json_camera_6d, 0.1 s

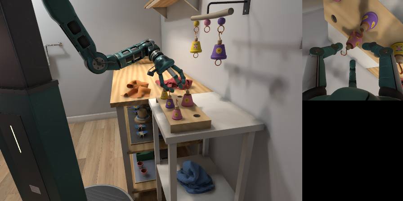R 126 -69 852, 59 80 10, -8 -7 99, 58, tips 0 -38 152, 32 19 153, -32 19 153. Base. Camera 386, -6 -93 -36
{"arm": {"position": [0.126, -0.069, 0.852], "rotation": [-0.807, 0.590, -0.023, -0.080, -0.071, 0.994], "gripper": 0.058, "thumb": [0.000, -0.038, 0.152], "index": [0.032, 0.019, 0.153], "middle": [-0.032, 0.019, 0.153]}, "base": [0.000, 0.000, 0.000]}

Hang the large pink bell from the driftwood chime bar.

{"arm": {"position": [0.128, -0.066, 0.853], "rotation": [-0.807, 0.590, -0.023, -0.079, -0.070, 0.994], "gripper": 0.058, "thumb": [0.000, -0.038, 0.152], "index": [0.032, 0.018, 0.152], "middle": [-0.033, 0.019, 0.153]}, "base": [0.000, 0.000, 0.000]}
